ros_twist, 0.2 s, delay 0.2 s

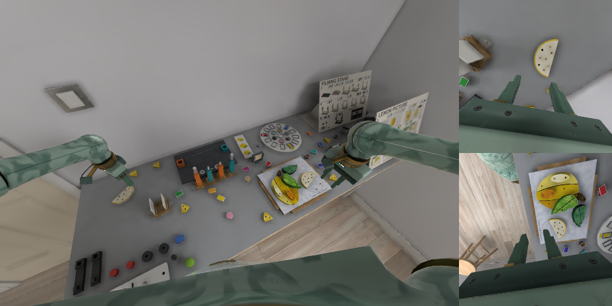R 334 -397 193, 0 -1 -100, 93 36 -1, 32. L 502 385 94, -1 0 -100, 60 80 -1, 58. Base. Head -8 50. Camera 113 -9 667, 64 -9 -77, -14 -99 0

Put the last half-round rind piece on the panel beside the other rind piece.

right_twist: {linear: {x: 0.000, y: 0.000, z: 0.000}, angular: {x: 0.00, y: 0.00, z: 0.00}}
right_gripper: {position: 0.032}
left_twist: {linear: {x: 0.000, y: 0.000, z: 0.000}, angular: {x: 0.00, y: 0.00, z: 0.00}}
left_gripper: {position: 0.058}
cmd_vel: {linear: {x: -0.006, y: 0.010}, angular: {z: 0.02}}
head: {pan: 0.00, tilt: 0.00}
